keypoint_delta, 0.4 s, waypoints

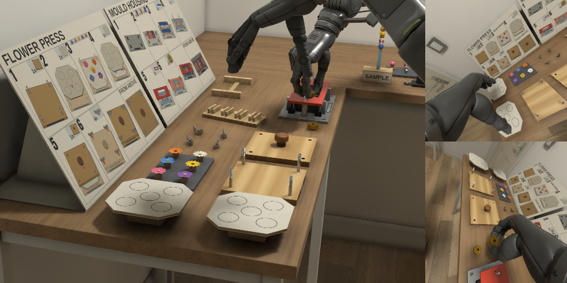R 237 445 1457, 0 100 0, -76 0 -65, 18, tips 15 31 124, 24 64 126, 6 64 125, -10 43 56, -22 41 51. L 105 283 1054, 0 100 0, 97 0 -25, 96, tips 15 12 123, 21 -106 124, 4 -106 125, -13 -107 122, -28 -104 102. Base. Camera 1340, 1 37 93, 100 -3 0

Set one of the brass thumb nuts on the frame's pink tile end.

R499499522482501498523501504t502514496i499492498m501493498r500500500l500500500 L500499500499500500499500501 B500500500
